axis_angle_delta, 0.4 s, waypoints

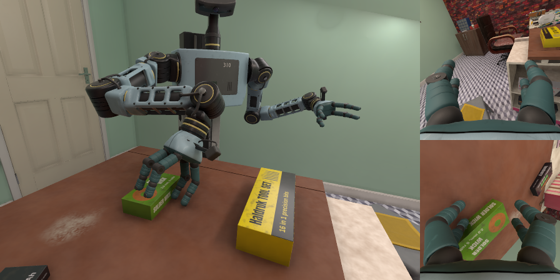R 539 -305 44, 24 -53 -82, 30 -76 58, 82, tips 19 -49 131, 19 49 131, -19 49 131, -19 -49 131. L 393 393 137, 93 -33 -14, -35 -90 -24, 112, tips 19 66 131, 19 -66 131, -19 -66 131, -19 66 131. Camera 914 -361 282, -88 37 -31, 38 93 2

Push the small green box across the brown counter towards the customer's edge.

right position: -1.6 -2.5 0.1; rotation: 0.00 0.02 1.00 11.1; gripper: 8.1; thumb: 0.0 0.0 -0.1; index: 0.0 -0.1 0.0; middle: 0.0 -0.1 0.0; ring: 0.0 0.1 0.0
left rotation: 0.40 0.05 0.91 0.1
